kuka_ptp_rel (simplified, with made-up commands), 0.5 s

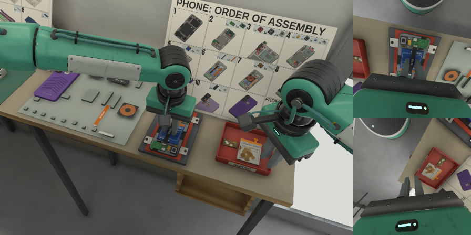R joints 127 82 -112 129 -77 98 -66, 401 -394 110, 0 0 -100, 92 39 0, 13. L joints 106 -7 -107 78 110 -75 64, 530 -177 31, 0 0 -100, 30 95 0, 16. Torso joints 528. Camera 97 -178 594, 64 -2 -77, 2 -100 5

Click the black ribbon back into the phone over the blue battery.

L: PTP_REL {A1 0.13, A2 0.07, A3 0.64, A4 -0.38, A5 0.61, A6 -0.78, A7 -0.37}
L: GRIP(15.8)
